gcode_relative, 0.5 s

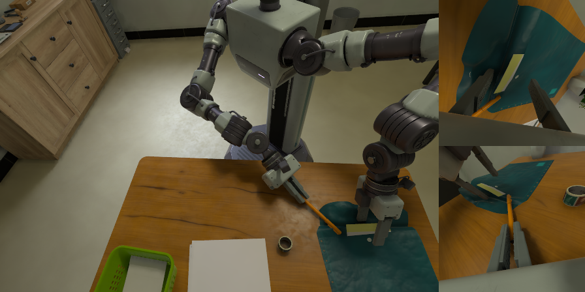R 322 445 765, -1 90 -43, 100 2 0, 9. L 269 604 783, 26 35 -90, 54 72 43, 70. Camera 640 561 1450, -30 -53 -79, -78 61 -12

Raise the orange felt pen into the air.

T1 G91 G1 X0.1 Y0.0 Z0.0 A0.0 B0.0 C0.0 S0.3
T2 G91 G1 X-8.9 Y-11.6 Z-3.6 A14.5 B-11.0 C-1.3 S44.0
